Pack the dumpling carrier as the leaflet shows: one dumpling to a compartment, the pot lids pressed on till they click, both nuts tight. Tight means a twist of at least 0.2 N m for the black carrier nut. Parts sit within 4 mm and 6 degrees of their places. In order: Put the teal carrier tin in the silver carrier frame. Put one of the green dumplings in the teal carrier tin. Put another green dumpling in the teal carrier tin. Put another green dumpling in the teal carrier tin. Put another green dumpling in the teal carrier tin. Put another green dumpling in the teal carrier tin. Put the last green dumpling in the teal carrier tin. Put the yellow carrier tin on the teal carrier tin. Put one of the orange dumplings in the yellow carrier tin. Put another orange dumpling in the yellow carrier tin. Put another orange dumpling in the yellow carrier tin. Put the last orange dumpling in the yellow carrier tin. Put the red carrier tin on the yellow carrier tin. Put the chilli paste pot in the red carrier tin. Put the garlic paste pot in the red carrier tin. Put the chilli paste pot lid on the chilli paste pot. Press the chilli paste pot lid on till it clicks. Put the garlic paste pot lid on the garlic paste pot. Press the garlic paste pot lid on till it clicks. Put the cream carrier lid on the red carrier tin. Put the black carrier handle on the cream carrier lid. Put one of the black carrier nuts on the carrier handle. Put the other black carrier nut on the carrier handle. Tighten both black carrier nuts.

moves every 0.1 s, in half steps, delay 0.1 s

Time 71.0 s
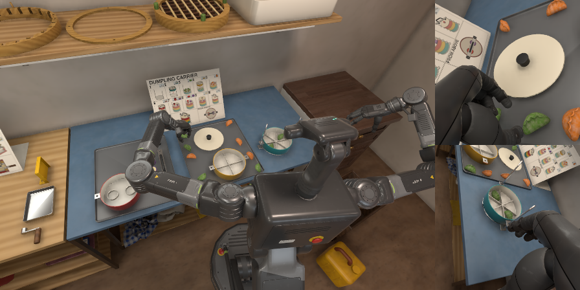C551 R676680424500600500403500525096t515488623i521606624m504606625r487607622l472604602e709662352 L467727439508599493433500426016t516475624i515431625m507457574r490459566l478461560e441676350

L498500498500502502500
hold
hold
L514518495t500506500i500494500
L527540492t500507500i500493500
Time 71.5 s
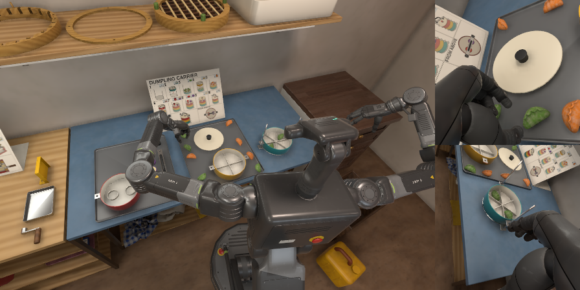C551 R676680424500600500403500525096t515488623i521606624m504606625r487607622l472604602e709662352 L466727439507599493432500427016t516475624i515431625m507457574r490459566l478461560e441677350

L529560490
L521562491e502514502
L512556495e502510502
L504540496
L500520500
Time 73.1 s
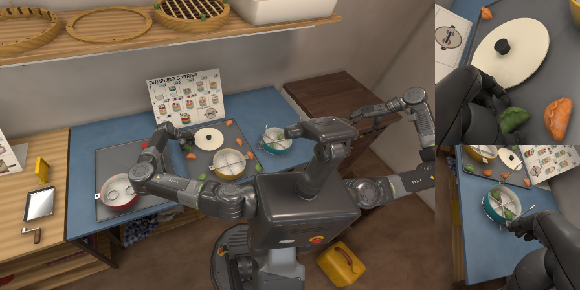C551 R676680424500600500403500525096t515488623i521606624m504606625r487607622l472604602e709662352 L472743437507599493432500427025t516481624i515426625m507457574r490459566l478461560e442681350

Lt500496500i500505500
Lt500496500i500505500
Li500505500
Lt499496500i500505500
Lt499498499i500503499
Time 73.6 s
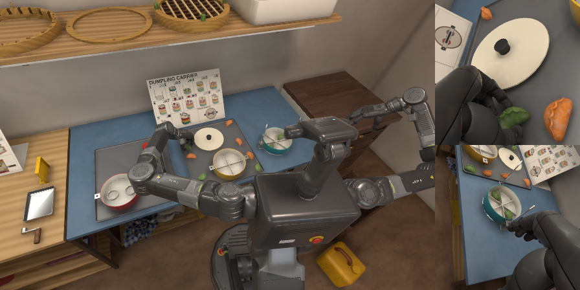C551 R676680424500600500403500525096t515488623i521606624m504606625r487607622l472604602e709662352 L472743437507599493431500427014t516474625i515433626m507457574r490459566l478461560e442681350

Lt500498499m500500498r500500499l501500498
Lr500500498
Lt501496500i500503500m500500497
Lr500500498l500500499
hold
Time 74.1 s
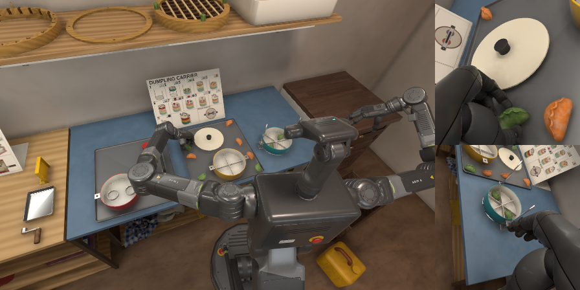C551 R676680424500600500403500525096t515488623i521606624m504606625r487607622l472604602e709662352 L472743437507599493431500427013t515473624i515434626m507457571r490459564l479461558e442681350

L500496498
L500480498
L502458500
L520434501500498500500
L546422503500496500500
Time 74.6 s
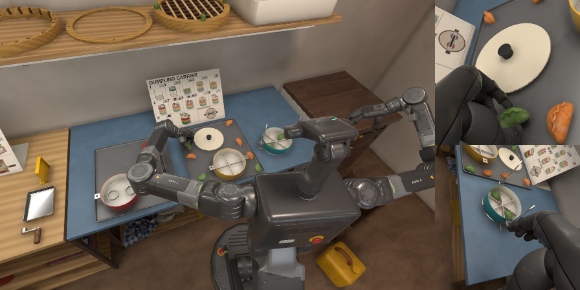C551 R676680424500600500403500525096t515488623i521606624m504606625r487607622l472604602e709662352 L472738437507599493432500427013t516473625i515434626m507457571r490459563l479461557e441680349

L584422504500492500500
L614430508500490500500
L632438510500488498500e513482539
L634440510500488498500e518480549
L634442510500488498500e526480560
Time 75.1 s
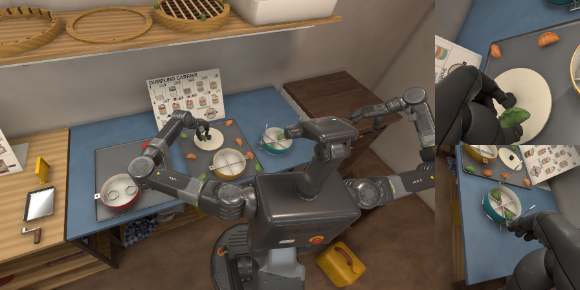C551 R677680424500600500403500525096t515488623i521606624m504606625r487607622l472604602e709662352 L496721439508599494437500422012t516473625i515434626m507457571r490459563l479461557e442675353

L632442508500488500500
L632442508500486500500
L630440509500486500500
L632440510500488498500e562470585
L632440510500488498500e572462585
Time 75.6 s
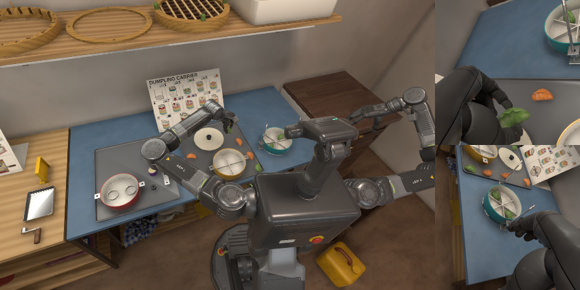C551 R677680424500600500403500525096t515488623i521606624m504606625r487607622l472604602e709662352 L528707442508599494446500416012t516473625i515434626m507457571r490459563l479461557e451671370

L632442508500488500500
L630442508500486500500
L630440508500486498500
L630440508502486498500e609454566
L630440508502488500500e616448557
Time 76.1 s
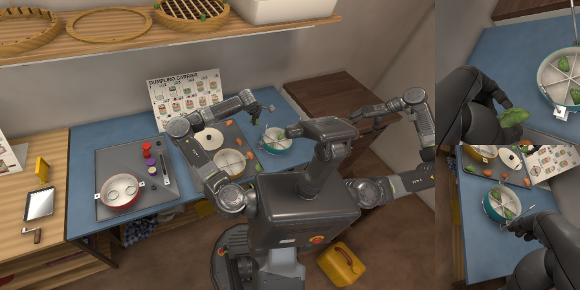C551 R677680424500600500403500525096t515488623i521606624m504606625r487607622l472604602e709662352 L561693444510599495456500410012t516473625i515434626m507457571r490459563l479461557e472661391

L628440507502488500500e625446547
L628440507500488500500t499498499l500500499e630446536
L630444508500488498500
L630460508500488498500
L628486505502488498500t500496499i501504499e634466504
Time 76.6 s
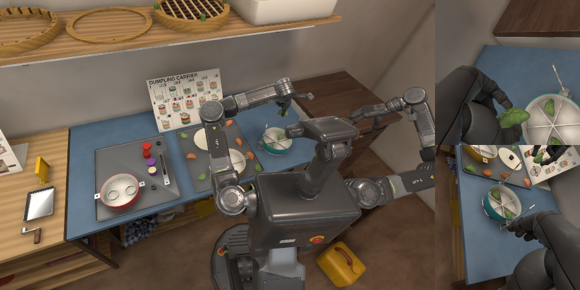C551 R677680424500600500403500525096t515488623i521606624m504606625r487607622l472604602e709662352 L593679447510599496465499406013t515473624i515434626m507457571r490460563l478461556e502648401

L596542505502490500500e600488501
L556596502502494500500e556524506
L518636501e517564515
L502640500e503580516
L496638500
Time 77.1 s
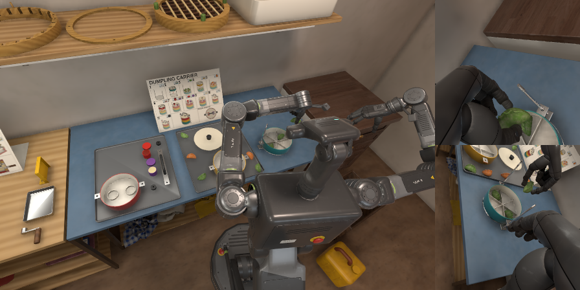C551 R677680424500600500403500525096t515488623i521606624m504606625r487607622l472604602e709662352 L611697448509600497470500405012t515473624i516435626m507457571r490460563l478461556e522650403

L498634498e501592508
L498612496e504594504
L498586496e504580500
L498546498
hold
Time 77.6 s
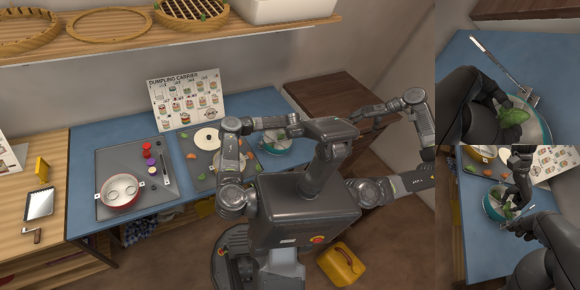C551 R677680424500600500403500525096t515488623i521606624m504606625r487607622l472604602e709662352 L611725448510599497470500405012t515472624i516435626m507457571r490460563l478461556e521672405

L498498498
hold
Lt502496500
hold
hold
